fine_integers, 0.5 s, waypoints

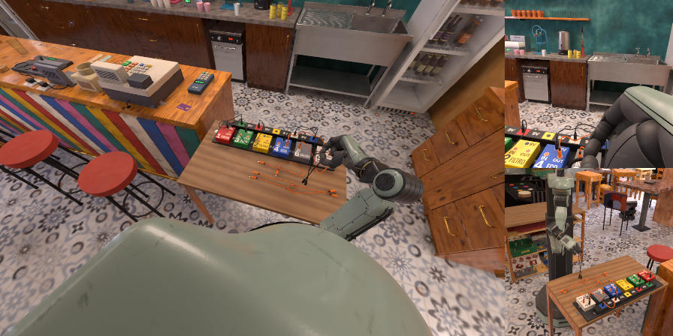R 539 75 288, 3 61 -79, 95 23 21, 0, tips 22 46 129, 25 63 131, 8 53 78, -13 51 70. Base. Head 38 57. Camera 86 43 772, 44 34 -83, 61 -79 0
53932,7462,28844,-15820,-21623,-7571,0,2219,4605,12852,2500,6278,13134,813,5310,7835,-1346,5061,6980,0,0,0,6551,9881

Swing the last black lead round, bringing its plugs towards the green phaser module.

50631,20724,28885,-13130,-22069,-6587,42,2237,5016,12661,2600,5678,12834,813,5410,7736,-1346,5161,6880,-2,0,-4,6526,9881
